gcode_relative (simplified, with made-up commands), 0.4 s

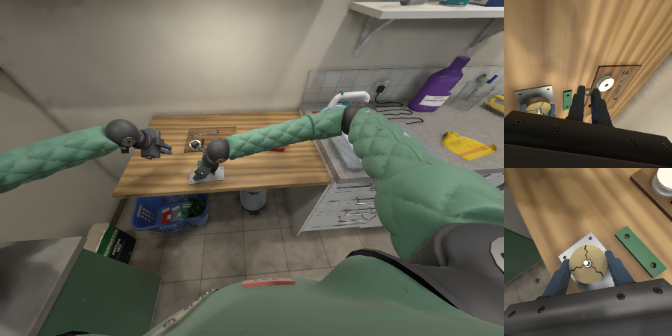R 656 106 29, 29 51 -81, 87 -50 0, 57. L 743 217 111, 43 -33 -84, 87 -11 49, 12. Base. Camera 139 -15 628, 62 -15 -77, -23 -97 0

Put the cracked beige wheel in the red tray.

T1 G91 G1 X0.0 Y0.3 Z12.2 A0.0 B0.0 C0.0 S46.6
T2 G91 G1 X0.0 Y0.0 Z0.0 A0.0 B0.0 C0.0 S0.0
